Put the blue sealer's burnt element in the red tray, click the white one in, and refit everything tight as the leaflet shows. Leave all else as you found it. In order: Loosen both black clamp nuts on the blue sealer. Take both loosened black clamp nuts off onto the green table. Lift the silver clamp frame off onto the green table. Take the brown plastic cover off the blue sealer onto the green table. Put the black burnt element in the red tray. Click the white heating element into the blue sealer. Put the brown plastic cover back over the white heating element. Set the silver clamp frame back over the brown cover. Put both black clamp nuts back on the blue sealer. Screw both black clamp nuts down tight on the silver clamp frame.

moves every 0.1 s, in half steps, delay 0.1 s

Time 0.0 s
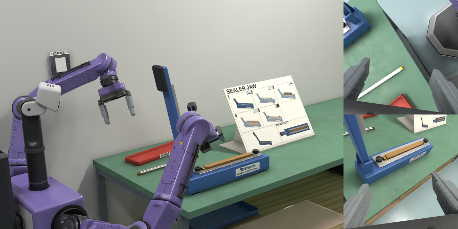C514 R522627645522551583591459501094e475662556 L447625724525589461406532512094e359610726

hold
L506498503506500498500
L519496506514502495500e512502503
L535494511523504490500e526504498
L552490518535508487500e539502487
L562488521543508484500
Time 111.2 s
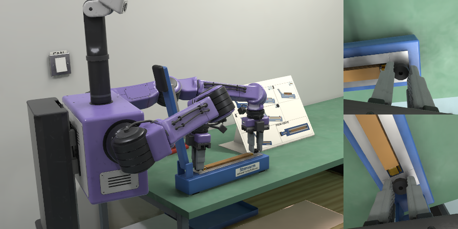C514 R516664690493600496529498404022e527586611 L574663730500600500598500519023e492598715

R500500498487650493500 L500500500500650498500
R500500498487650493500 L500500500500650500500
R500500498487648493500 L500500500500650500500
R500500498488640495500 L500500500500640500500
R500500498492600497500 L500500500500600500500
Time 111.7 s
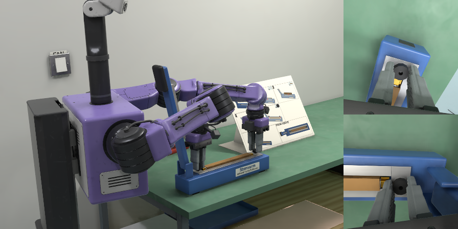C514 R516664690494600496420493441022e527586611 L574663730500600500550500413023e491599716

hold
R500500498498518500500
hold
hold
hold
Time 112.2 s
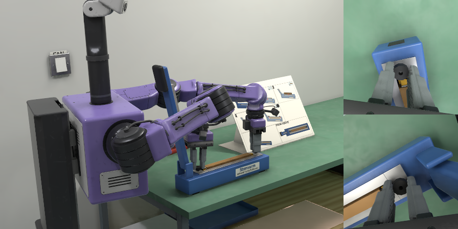C514 R516664690494600496405493471022e527587611 L574663730500600500519500402023e491600716

R500500498502450504515 L500500500500450500514
R500500498504400506510 L500500500500400500509e498498500
R500500500507364507500 L500500500500364500500
R500500500509354507500e496496502 L500500500500354500500
R500500500509352507500 L500500500500352500500
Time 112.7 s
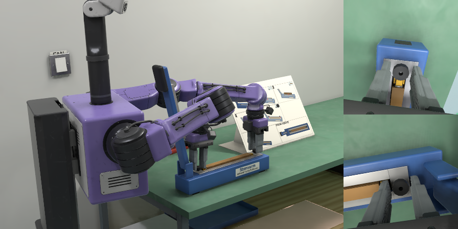C514 R516664689494600495427492432032e527587611 L574663731500600500561500421032e491599716

R500500500511350507500 L500498498500352500500
R498498500511350507500 L500498498500352500500
R500498500511350507500 L500500498500350500500
R500500500509352507500 L500500500500350500500
R500500500509352507500 L498500500500350500500e502496500
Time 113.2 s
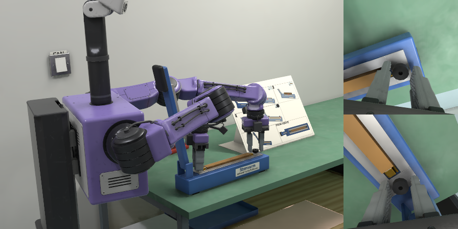C514 R516664690493600495541498409032e527587611 L574663730500600500595499531032e492597715

R500500500509352507500 L500500500498350500500
R500500500511350507500 L500498500498350500500
R500500500511350507500 L500498500498350500500
R500500498511358507500 L500498500500360502500
R500500498506400505500 L500500500500402502500
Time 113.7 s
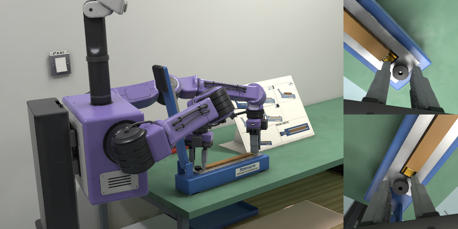C514 R516664690494600495599506486032e527587611 L574663731501600500524500597032e492596714

L500500500500448500500
hold
L498500500
hold
hold
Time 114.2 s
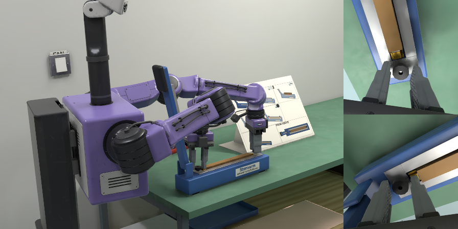C514 R516664690494600495595508529032e527588611 L574664730500600500480500598032e492595714

hold
R500500500498550496481e496492504 L500500500500550500481
R498500500494598495500 L500500500500600500500
R498500500491636493500 L500500500500636500500
R500500500491646493500 L500500500500646500500
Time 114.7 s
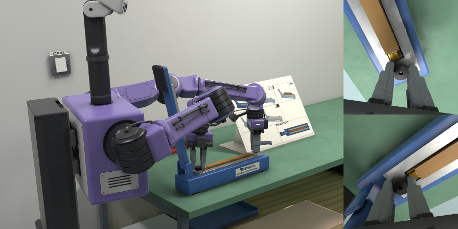C514 R516664690494600495600506495022e527587612 L574663730500600500515500599023e492596714

R500500500491648493500 L500500500500650500500e499512506
R500500500491648493500 L500500500500650500500
R500500500489650493500 L500500500500650500500
R500500500489650493500 L500500500500650498500
R500500500487650493500 L500500500500650498500
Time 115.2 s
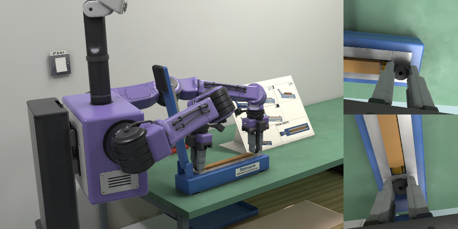C514 R516664690493600496539499408022e527587611 L574664730500600500596500529023e492598715

R500500500487648493500e493492507 L500500500500650498500
R500500498487648493500 L500500500500648500500
R500500498487650493500 L500500500500648500500e494512504
R500500498487650493500 L500500500500650498500
R500500498488642495500 L500500500500642498500
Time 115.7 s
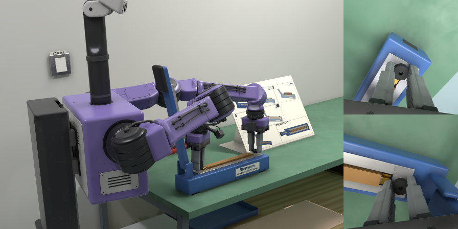C514 R516664690494600497434493425022e527586611 L574664730500600500568500427022e491600716

R500498498492600497500 L500500500500600498500
R500498498494552499500 L500500500500552500500
hold
hold
hold
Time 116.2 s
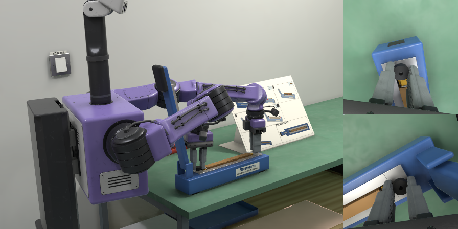C514 R516664690494600496405493471022e527586612 L574664730500600500519500402022e491600717

R500498498502450504514 L500500500500450500514
R500498498504400506510 L500500500500400500510
R500500498507364507500 L500500500500364500500
R500500500509354507500 L500500500500354500500e502496500
R500502500509352507500 L500500500500350500500
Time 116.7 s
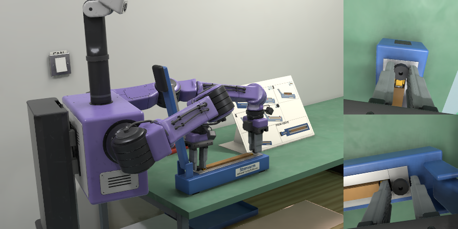C514 R516664689494600495435492424032e527586612 L574664730500600500569500428032e491599716

R500500500509352507500 L500498500500350500500
R500500500509350507500 L500498500500350500500
R500500500511350507500 L500498498500350502500
R500500500511350507500 L500500498500350502500
R500500500511352507500 L500498500500352500500
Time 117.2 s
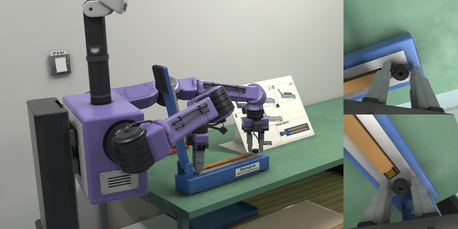C514 R516664690494600495541498409032e527587611 L574664730500600500595500531032e492597715

R500500500509352507500 L500500500500352500500
R500500500509352507500 L498500500498352500500e502496498
R498500500509350507500 L500500500498350500500
R500500500509358507500 L500498500500358500500
R500500500506400505500 L500498500500400500500
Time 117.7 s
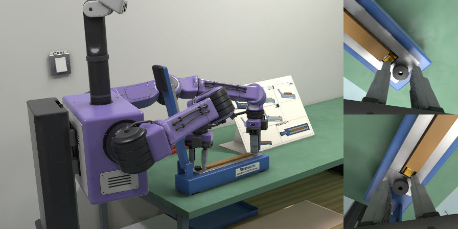C514 R516664690494600495600506497032e527588612 L574664731500600500514500599032e492596714

L498498498500448500500
R500498498502484500500
L500500500
hold
R500500500
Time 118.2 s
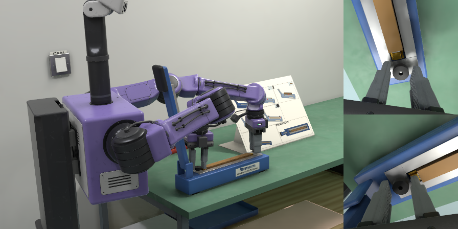C514 R516664690494600495595507529032e527587611 L574663730500600500480500598032e492595713

hold
R500500500500508500481 L500500500500508500481
R500500500496550498500e496494502 L500500500500550500500
R500500500494596497500 L500500500500598500500
R500500500492632495500 L500500500500632500500
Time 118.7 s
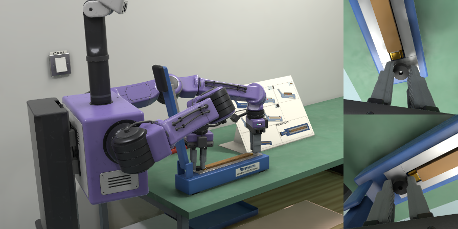C514 R516664690494600495599507514022e527587611 L574663730500600500496500600024e492596714

R500500500491644493500 L500500500500646500500e497512508
R500500500491648493500 L500500500500648500500
R500500500489650491500 L500500500500650500500
R500500500489650491500 L500500500500650500500
R500500500489650493500 L500500500500650498500
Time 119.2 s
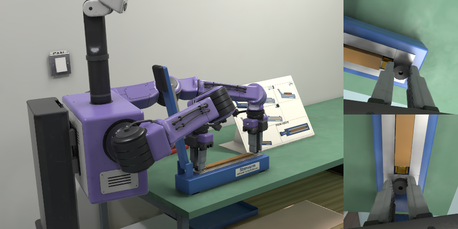C514 R516664690493600496559501419022e527587611 L574664730500600500587500550024e492598715

R500500500489648493500 L500500500500648498500
R500500500487648493500e492494505 L500500500500648498500
R502500498487650493500 L500500500500650498500
R502500498487650493500 L500500500500650498500
R500500498487650493500 L500500500500650498500
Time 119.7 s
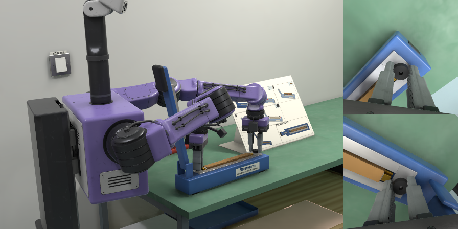C514 R516664690494600497463494407022e527587611 L574664730500600500589500453024e492599716

R500500498488640495500 L500500500500642498500
R500500498492600497500 L500500500500600500500
R500500498494552499500 L500500500500552500500e498510504
hold
hold
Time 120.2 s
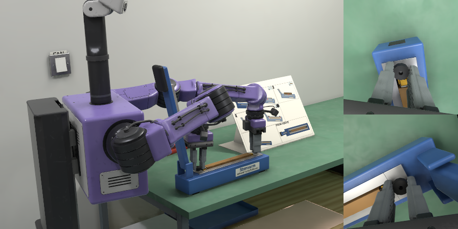C514 R516664690494600496405493470022e527586612 L574664730500600500520500402024e491600717

hold
hold
R500500498502450504514 L500500500500450500514
R500500498504400506510 L500500500500400500508
R500500498507364507500 L500500500500364500500
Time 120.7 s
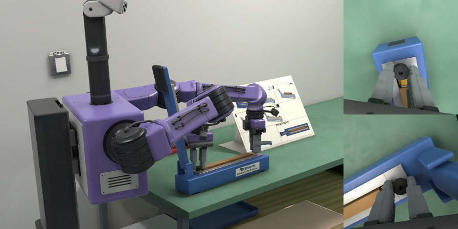C514 R516664690494600495410493457033e527587612 L574664731500600500533500406035e491600717

R500500500509354507500 L500500500498354500500
R500500500509352507500 L500498500500350500500
R500498500509352507500 L500498500500350500500
R500500500509352507500 L500500498500350500500
R500500500509350507500e498496500 L500500498500352500500e502496498
